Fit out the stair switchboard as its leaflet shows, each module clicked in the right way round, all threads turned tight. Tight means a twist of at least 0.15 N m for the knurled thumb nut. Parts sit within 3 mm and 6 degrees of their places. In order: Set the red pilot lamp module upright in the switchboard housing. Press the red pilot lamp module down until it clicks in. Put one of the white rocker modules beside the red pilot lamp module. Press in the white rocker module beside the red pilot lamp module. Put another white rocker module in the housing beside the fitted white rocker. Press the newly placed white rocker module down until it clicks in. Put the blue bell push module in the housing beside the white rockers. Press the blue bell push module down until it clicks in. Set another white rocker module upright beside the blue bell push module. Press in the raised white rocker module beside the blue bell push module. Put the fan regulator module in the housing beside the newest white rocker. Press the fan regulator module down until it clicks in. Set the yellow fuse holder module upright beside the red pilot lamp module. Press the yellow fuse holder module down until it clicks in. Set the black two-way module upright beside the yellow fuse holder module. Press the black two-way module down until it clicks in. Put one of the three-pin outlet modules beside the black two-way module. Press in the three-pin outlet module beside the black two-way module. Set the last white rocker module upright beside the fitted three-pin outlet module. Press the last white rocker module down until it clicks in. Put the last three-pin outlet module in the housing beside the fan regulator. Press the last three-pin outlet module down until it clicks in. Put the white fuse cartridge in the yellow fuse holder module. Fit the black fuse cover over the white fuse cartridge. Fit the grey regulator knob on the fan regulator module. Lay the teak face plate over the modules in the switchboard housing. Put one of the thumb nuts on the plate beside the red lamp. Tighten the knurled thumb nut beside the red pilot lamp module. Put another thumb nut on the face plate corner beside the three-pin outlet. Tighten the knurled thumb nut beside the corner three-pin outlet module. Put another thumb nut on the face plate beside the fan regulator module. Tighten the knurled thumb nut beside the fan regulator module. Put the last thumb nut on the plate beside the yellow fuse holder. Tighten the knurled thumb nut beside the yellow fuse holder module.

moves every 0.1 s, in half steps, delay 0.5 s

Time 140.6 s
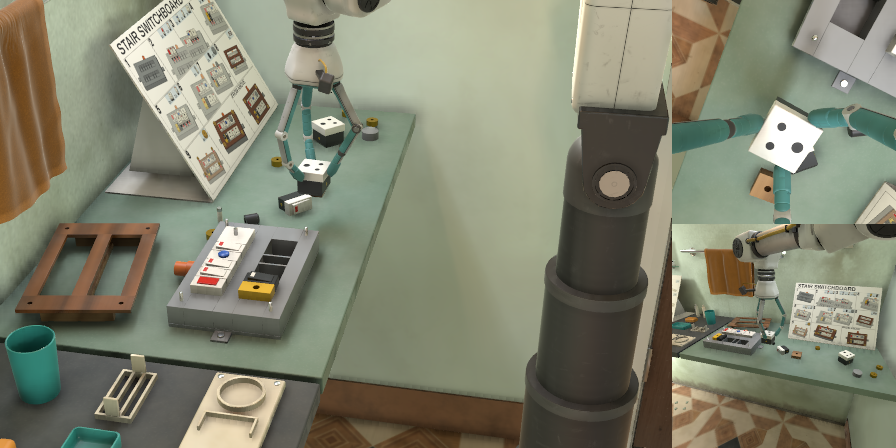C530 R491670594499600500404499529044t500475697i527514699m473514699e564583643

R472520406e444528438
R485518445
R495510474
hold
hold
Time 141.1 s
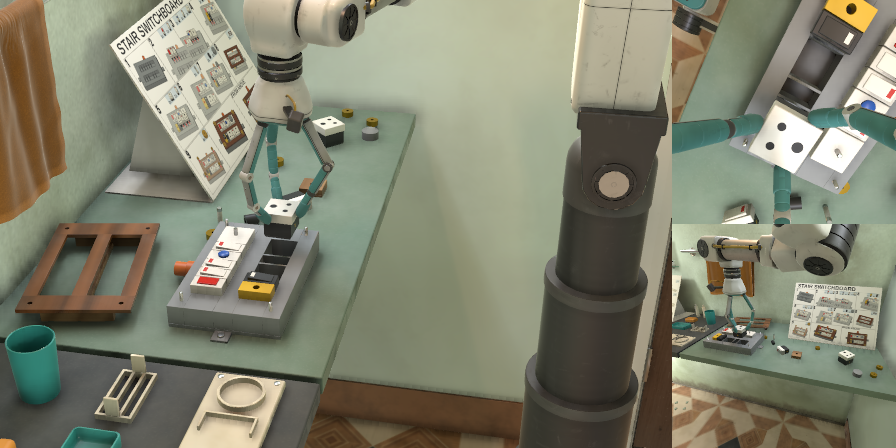C530 R479670558498600501403498523044t500475697i527514699m473514699e540597626

hold
Rt500510498m527491492
R503502499500498500500
R507512498500496500500
R509520499500494500500
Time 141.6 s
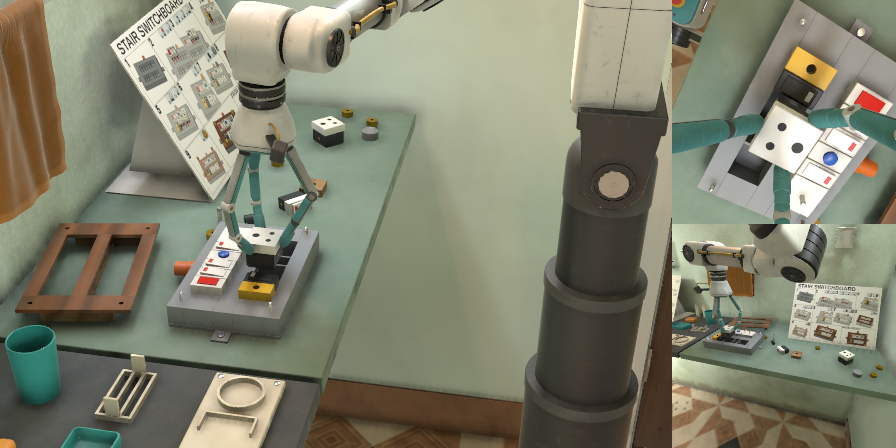C530 R475673546498600501402497522044t500475697i526514699m473514699e532601617

R507524498
R503522497
R501522496
R501518496
hold
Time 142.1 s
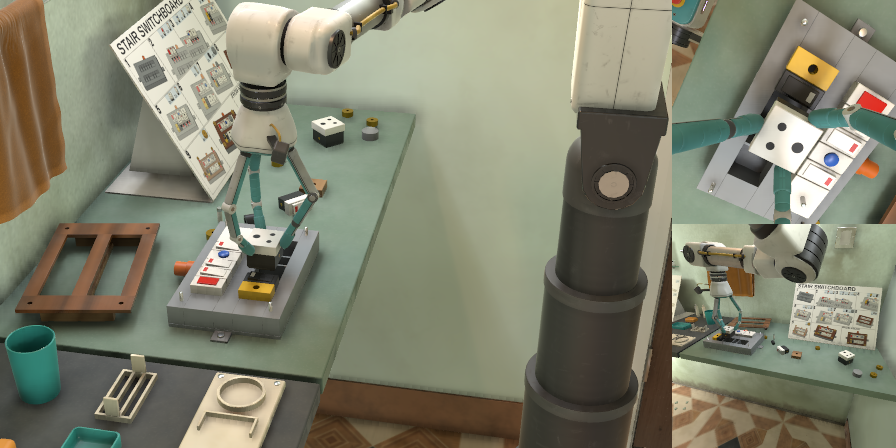C530 R475674546498600501402497521044t500475698i527514699m473514699e533601618

hold
hold
R503498499502500501500
hold
Ri473491492m527492492
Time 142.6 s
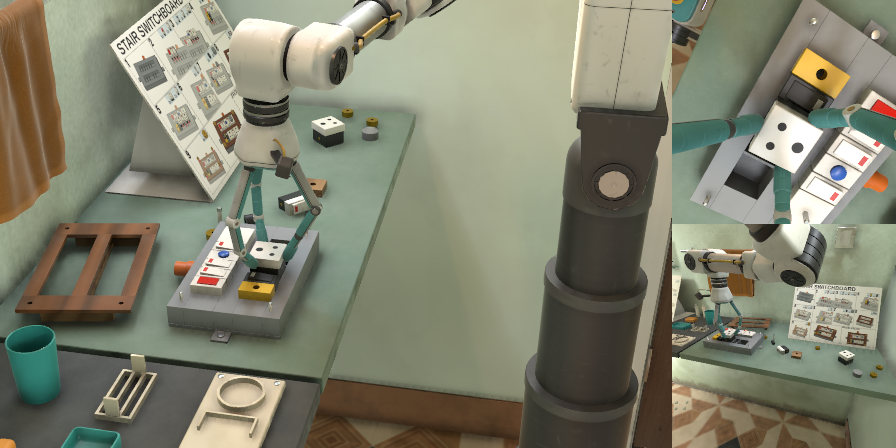C530 R476679546498600501402498519044t500475698i527514699m473514699e534603617

Rt500507498i479494494m521494494
R501498498t500502500i493498499m507498499
Rt500499500i501500500m499500500
Rt500498500i501500500m499500500
Rt500498500i501501500m499501500
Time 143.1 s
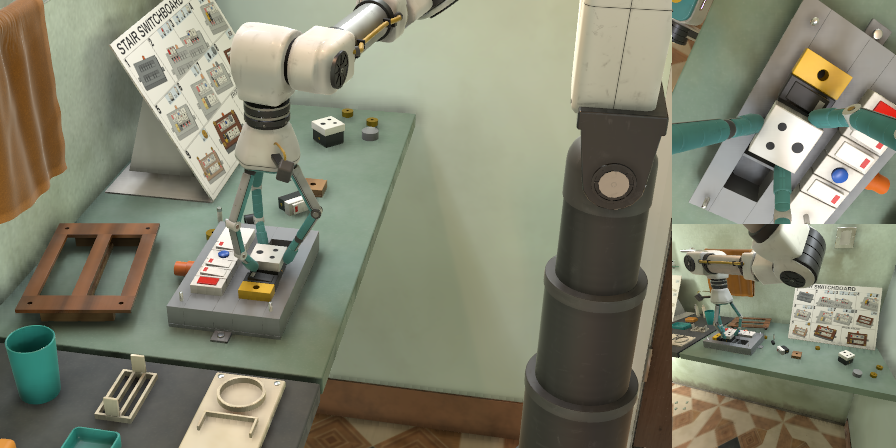C530 R476680546497600501402497519044t500475698i527514699m473514699e534603617

Rt500498500i501501500m499501500
Rt500493500i504503500m496503500
Rt500492501i505504500m496504500
Rt500493501i503503500m497503500
Rt500496501
hold
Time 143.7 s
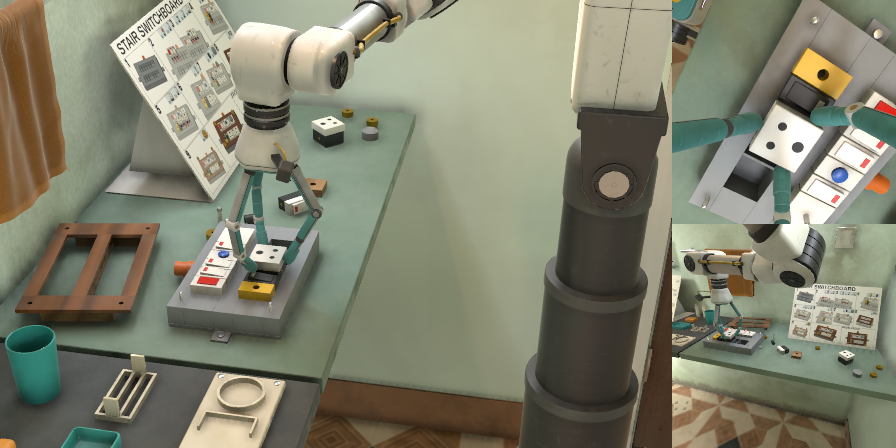C530 R476680546497600501402497519049t500473698i529515699m471515699e534603617

hold
hold
hold
hold
hold
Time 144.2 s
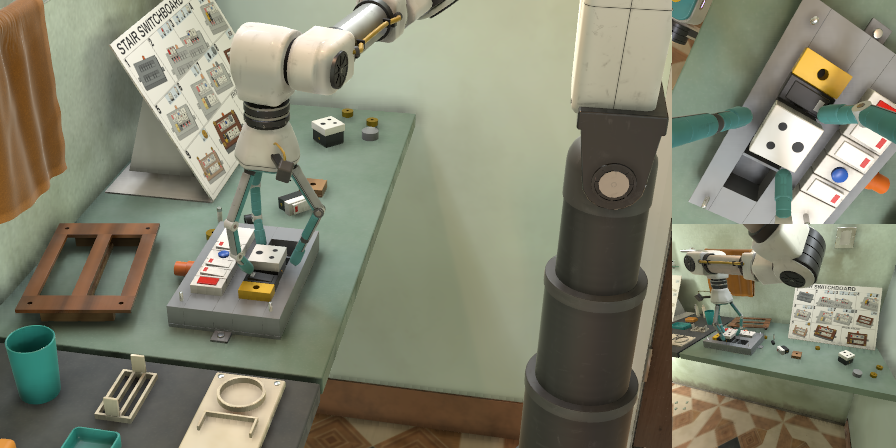C530 R476680546497600501402497519063t500463699i533519699m467518699e534603617

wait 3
R501488498499500497500
R501478498498500493500
R501470498
R501470498t500502500i498499500m502499500
R499478497498500499500t500508500i493496500m507496500
Rt500511500i490494500m510495500
R499494497t500511500i490494500m510495500
Rt500511500i490494500m510495500
R499498497t500501500i498499500m502499500
Rt500508498i490494497m510494497
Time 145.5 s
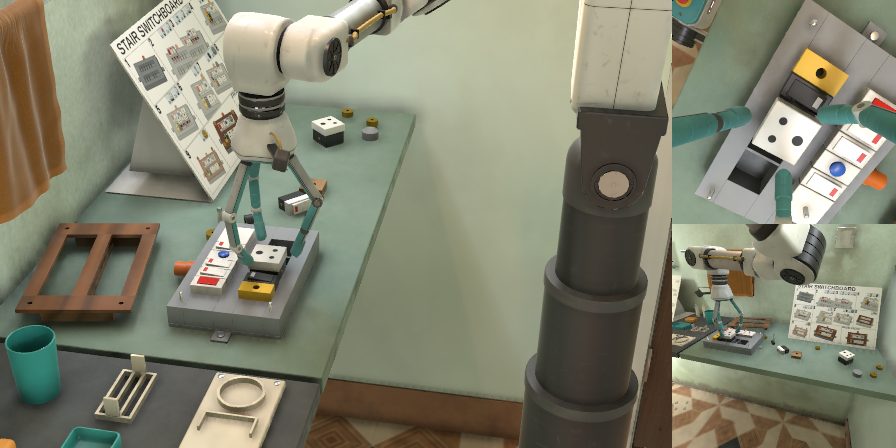C530 R476677546500600500402500519063t500463699i533519699m467518699e533601617

Rt500503500i497499500m503498500
R503500499t500503499i496498499m504497499
R503512499t500509498i489494497m511493497
R503526499t500500501i500500501m501500500
R503532499t500505499i493496498m507496498
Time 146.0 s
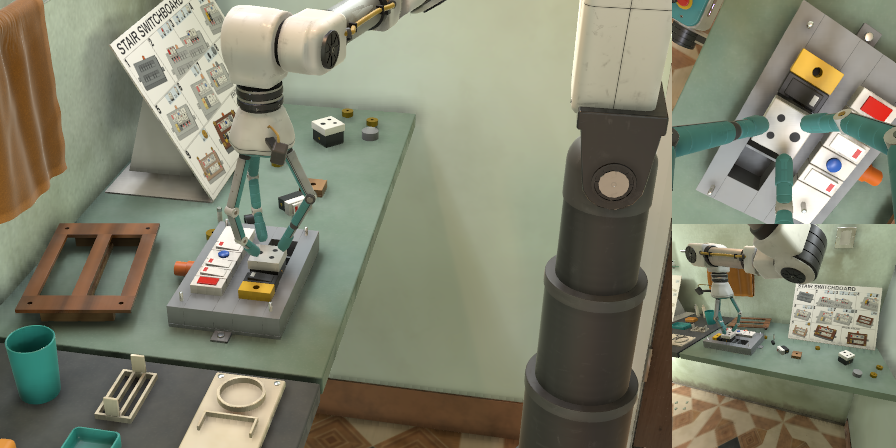C530 R475675546500600499402500519031t500479699i519511699m481511699e533601617

R503532499t500494502i507504503m492505503
R503532499i507504503
R501530498t500494502i509505503m492505503
R503528499t500493503i510506504m491506504
Ri510506504m491505504
